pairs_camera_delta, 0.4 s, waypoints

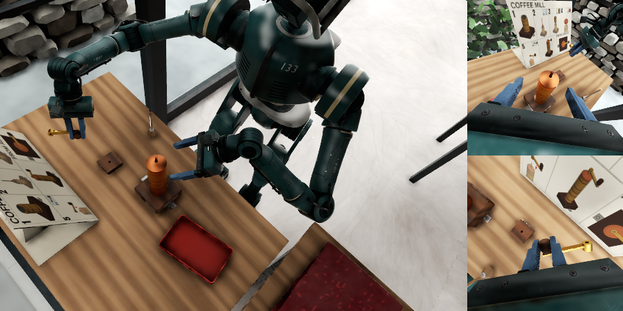R -478 -65 956, -13 78 61, -96 6 -29, 20. L -149 15 829, -91 21 35, -1 -87 49, 85. Base. Camera 1754, 17 -50 -85

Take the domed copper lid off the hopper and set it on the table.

R: position x=+41 y=-10 z=-36 rotation rx=-17.5 ry=+3.5 rz=+1.0 grip=-20 | L: position x=-25 y=-8 z=+9 rotation rx=-0.1 ry=-0.1 rz=+0.5
